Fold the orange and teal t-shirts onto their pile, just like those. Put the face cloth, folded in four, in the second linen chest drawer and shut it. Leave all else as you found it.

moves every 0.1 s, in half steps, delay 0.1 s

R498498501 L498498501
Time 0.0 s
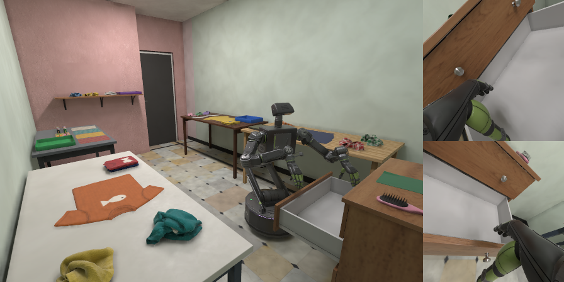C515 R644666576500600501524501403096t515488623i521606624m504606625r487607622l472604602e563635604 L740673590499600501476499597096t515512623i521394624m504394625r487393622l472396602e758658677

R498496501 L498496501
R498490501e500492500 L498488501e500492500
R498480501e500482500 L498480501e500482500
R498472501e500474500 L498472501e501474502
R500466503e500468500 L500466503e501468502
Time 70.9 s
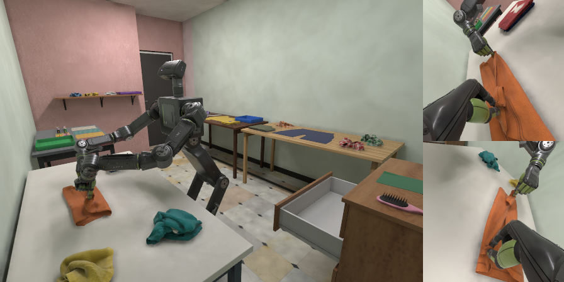C515 R317637532499600500554500416000t516540623i517554624m506545563r490543556l478541551e348582608 L354627472490599492571502429000t515460625i516445626m506455562r490458556l478459551e446577473

R513496511502500499500 L527488523502502496500e519498489
R514496512503500498500 L530492525
R518498514 L532492526503502498500
R522500516502500496500 L537496530
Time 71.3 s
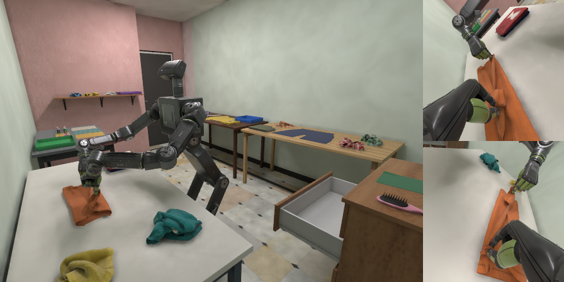C515 R319636534500600501554500416000t516540623i517554624m506545563r490543556l478541551e348582611 L359625477491599493570501428000t515460625i516445626m506455562r490458556l478459551e452578470

R523500518502500496500 L539494533503502498500
R521498519502500496500 L539496533502502496500
R521500519503500498500 L535494531
R517500517503500498500 L530496528502502496500
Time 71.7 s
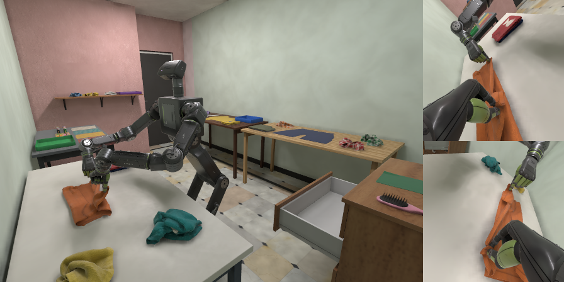C515 R324637538503600502554500416000t516540623i517554624m506545563r490543556l478541551e349584615 L367624483494600495569501427000t515460625i516445626m506455562r490458556l478459551e459580469

R513500515502500496500 L524498519
R508500507504500495500 L513500511503502498500
R503498500504500495500 L501500502503502498500
R497498492502500496500 L487502489502502496500
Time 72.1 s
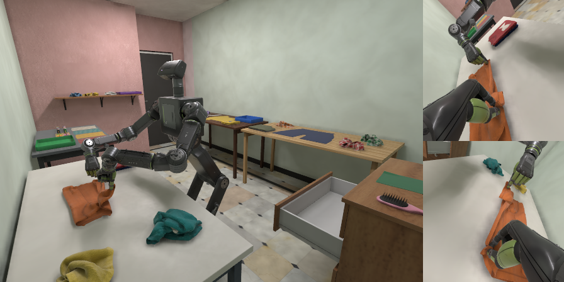C515 R326637541506600505554501416000t516540623i517554624m506545563r490543556l478541551e350585618 L372624488496600497568501427000t515460625i516445626m506455562r490458556l478459551e462581469

R491498491502500496500 L477506479502500496500
R487498489505500496500 L468510474503500498500
R489496488505500496500 L466512470503500498500i509542474
R490496490502500496500 L471512474502500496500
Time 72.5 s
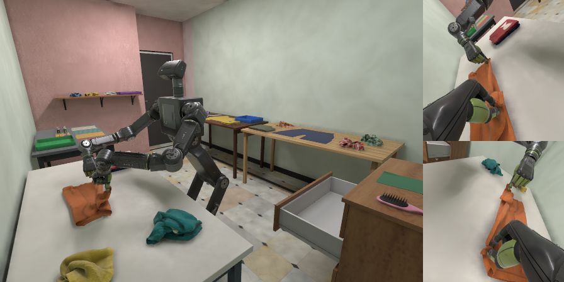C515 R324637539509599507554501416000t516540623i517554624m506545563r490543556l478541551e349583613 L367626484498600499567500426000t515460625i516445626m506455562r490458556l478459551e456580470

R491498491502500496500 L476512478502500496500
R492498493 L479514481
R494498495502500499500 L480514483502500499500
R495500496502500499500 L484516485503500498500
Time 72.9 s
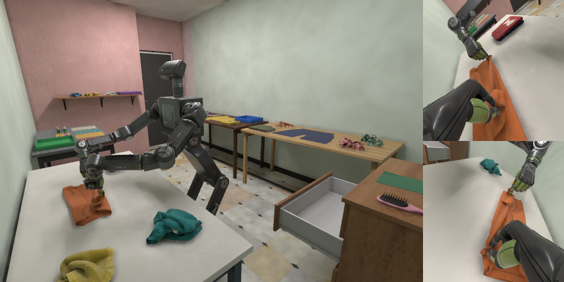C515 R322637537512599509554501416000t516540623i517554624m506545563r490543556l478541551e348581607 L361629478501600501567500426000t515460625i516445626m506455562r490458556l478459551e448578473

R495500496502500499500 L485516486
R496500495 L486516488500500497500
R496500495502500499500 L487516489
R496500495 L487516489502500499500
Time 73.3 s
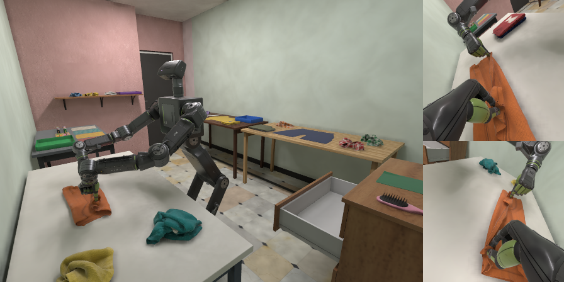C515 R320638535513599510554501416000t516540623i517554624m506545563r490543556l478541551e348580604 L357633475503600503567500426000t515460625i516445626m506455562r490458556l478459551e440576476

R498500497502500499500 L490514490
L496506495
hold
hold
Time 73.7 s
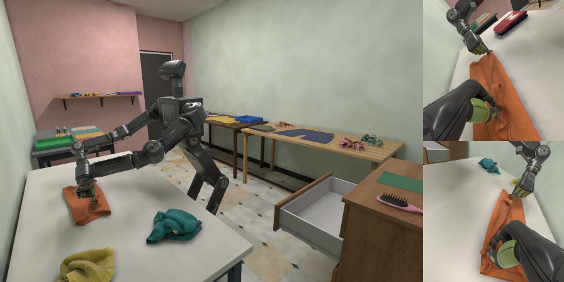C515 R319638535514598511554502416000t516540623i517554624m506545563r490543556l478541551e348579601 L355636473504600504567500426000t515460625i516445626m506455562r490458556l478459551e434574479

hold
hold
hold
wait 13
R504498502498500501500 L510486507498500501500
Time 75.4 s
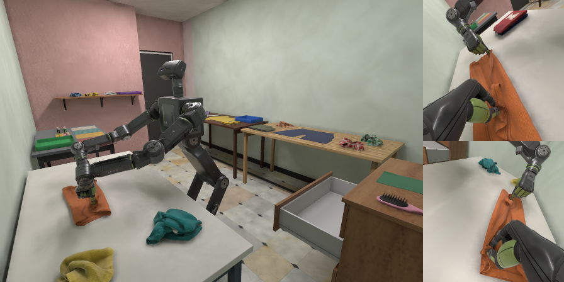C515 R319638535514598511554502416000t516540623i517554624m506545563r490543556l478541551e348579601 L355636473504600503567500426000t515460625i516445626m506455562r490458556l478459551e435574479

R505498504 L518476514497500502500
R509496506498500501500 L525472517497500502500
R511496505 L527470520496500505500
R509498506498500504500 L527470523496500505500
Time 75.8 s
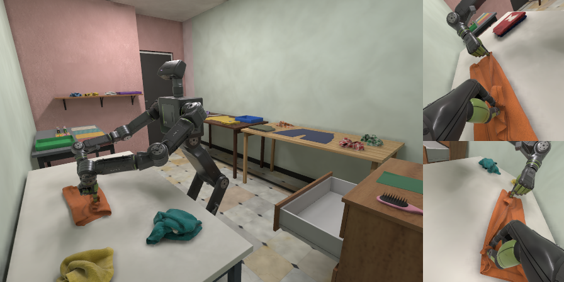C515 R320638535513599510554502416000t516540623i517554624m506545563r490543556l478541551e348580603 L357633475503600502567500426000t515460625i516445626m506455562r490458556l478459551e441577476

R508496507 L528472524496500505500e542504479
R508496507497500502500 L529474523496500505500
R509498506 L532476526496500505500
R509498506498500504500 L533480528496500505500
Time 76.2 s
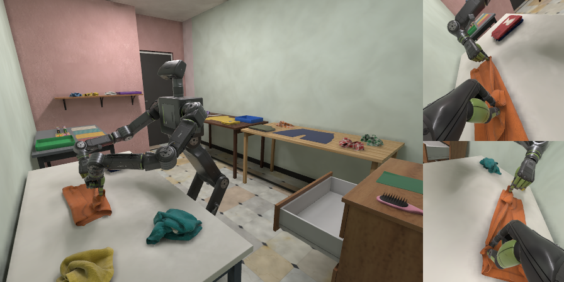C515 R321638536511599509554501416000t516540623i517554624m506545563r490543556l478541551e348581606 L362628479499600499567500426000t515460625i516445626m506455562r490458556l478459551e452578471

R509496506 L536482528495500506500
R510496507498500504500 L536486528495500506500
R510496507 L536492528495500506500
R509498509497498502500 L538498529495502506500
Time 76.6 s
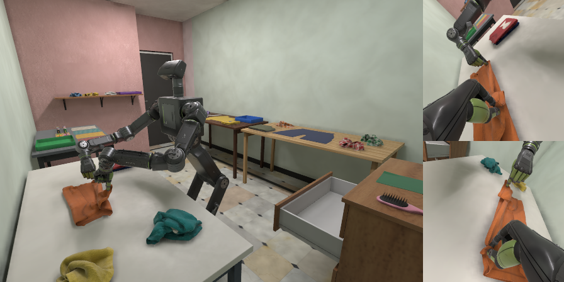C515 R323638537509599507554501416000t516540623i517554624m506545563r490543556l478541551e349583610 L370623486494600494567500426000t515460625i516445626m506455562r490458556l478459551e461580468

R509498506497500502500 L538502529495502506500
R509498506497500502500 L538508529495502506500
R510498507498500504500 L537510530496502505500
R510498507498500504500 L536514528496502505500
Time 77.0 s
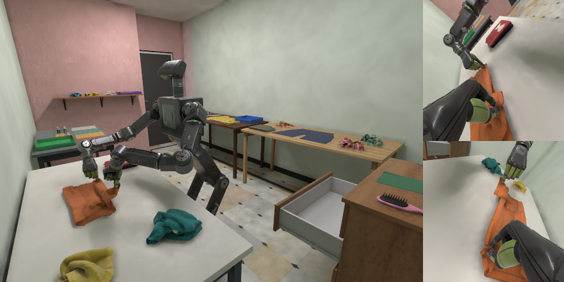C515 R324638538507600505555500416000t516540623i517554624m506545563r490543556l478541551e349584613 L377624492489599490567500425000t515460625i516445626m506455562r490458556l478459551e471582467

R509496506 L534518527495502506500
R508496504497500502500 L534522527496502505500
R506498505 L533524525496502505500
R508498507498500501500 L529524523496502505500
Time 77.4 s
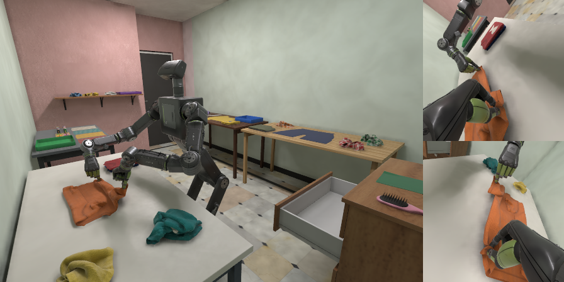C515 R326638539505600504554500416000t516540623i517554624m506545563r490543556l478541551e350585617 L385628497485598487565501424000t515460625i516445626m506455562r490458556l478459551e479585468

R508498507500500503500 L528524522496502505500
R506498505 L527524520495500504500
R505498504498498501500 L523524518497500502500
R504496502 L514514512
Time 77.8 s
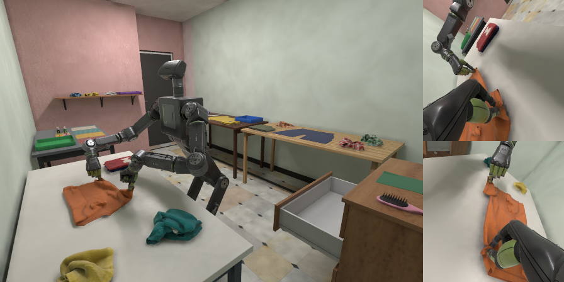C515 R327638540503600503554501416000t516540623i517554624m506545563r490543556l478541551e351586619 L391634502481597484565500424000t515460625i516445626m506455562r490458556l478459551e486587470

R503496500498500501500
hold
hold
R501498502
